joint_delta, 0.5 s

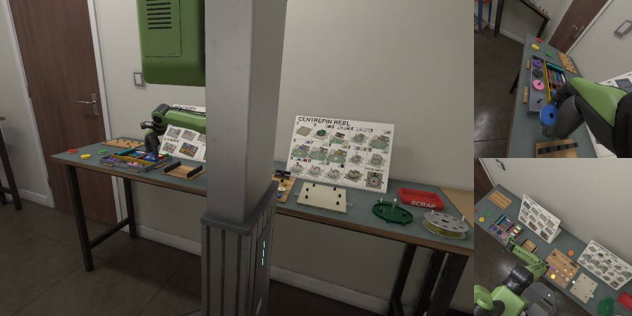R joints -6 24 105 -67 38, 451 -335 94, 1 -4 -100, 87 -49 3, 40, tips 15 18 124, 24 73 125, 6 73 125, -10 43 56. Torso joints 845. Base. Camera -295 536 455, 34 -88 -32, -93 -37 3

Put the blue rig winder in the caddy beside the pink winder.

R496503505500504485t501518497i499491499m500492498r500500500 B565500505
